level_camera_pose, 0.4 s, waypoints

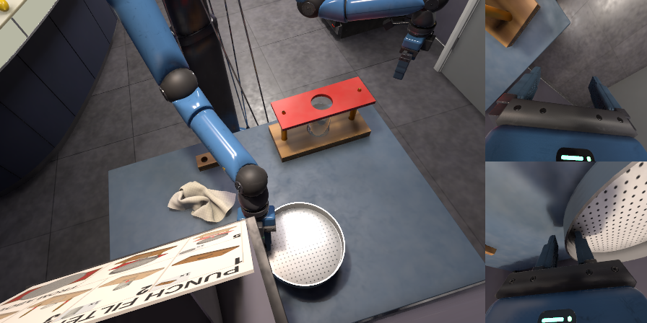R -60 810 233, 0 91 -41, 100 0 1, 34. L 434 714 768, 0 100 0, 59 0 81, 94. Base. Camera 886, -11 84 53, 99 13 0
R485702308500591459600500501034 L609678442500600500559500581094 B500500500

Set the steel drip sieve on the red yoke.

R485702308500591459600500501000 L608678442501600499560500580094 B500500501
